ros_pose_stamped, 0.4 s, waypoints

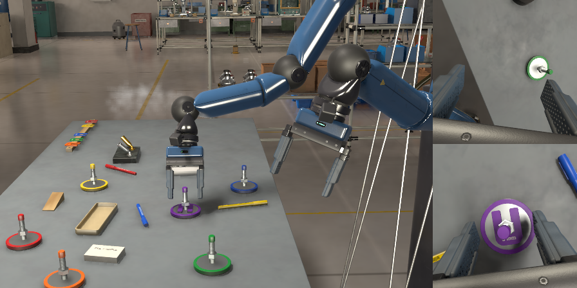R 629 -218 53, 22 37 -90, 85 -53 -1, 66. L 604 215 227, 39 -7 -92, 50 -82 28, 94. Camera 1204 940 575, -48 -83 -29, -86 50 -1
right_pose: {position: {x: 0.6293, y: -0.2178, z: 0.0527}, orientation: {x: -0.853, y: -0.474, z: -0.190, w: 0.110}}
right_gripper: {position: 0.0658}
left_pose: {position: {x: 0.6040, y: 0.2147, z: 0.2266}, orientation: {x: 0.937, y: 0.285, z: 0.178, w: 0.093}}
left_gripper: {position: 0.0940}

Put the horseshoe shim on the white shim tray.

right_pose: {position: {x: 0.6293, y: -0.2185, z: 0.0302}, orientation: {x: -0.853, y: -0.473, z: -0.191, w: 0.107}}
right_gripper: {position: 0.0580}
left_pose: {position: {x: 0.6037, y: 0.2147, z: 0.2268}, orientation: {x: 0.937, y: 0.286, z: 0.178, w: 0.093}}
